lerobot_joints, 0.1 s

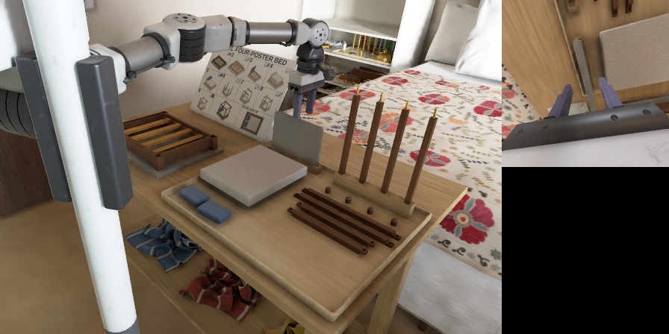R joints 10 98 101 44 77 88 69, 828 -368 181, 0 0 -100, -84 54 0, 50. Torso joints 666. Base. Camera -222 -400 571, 86 15 -49, 19 -98 5
{"j1.pos": 10.3, "j2.pos": 97.7, "j3.pos": 100.7, "j4.pos": 44.1, "j5.pos": 77.2, "j6.pos": 88.0, "j7.pos": 69.4, "grip.pos": 45, "t1.pos": 665.7, "forward.pos": 0.0, "left.pos": 0.0, "turn_left.pos": 0.0}

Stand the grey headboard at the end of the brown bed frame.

{"j1.pos": 10.3, "j2.pos": 97.5, "j3.pos": 100.7, "j4.pos": 44.3, "j5.pos": 77.2, "j6.pos": 87.7, "j7.pos": 69.2, "grip.pos": 45, "t1.pos": 665.6, "forward.pos": 0.0, "left.pos": 0.0, "turn_left.pos": 0.0}
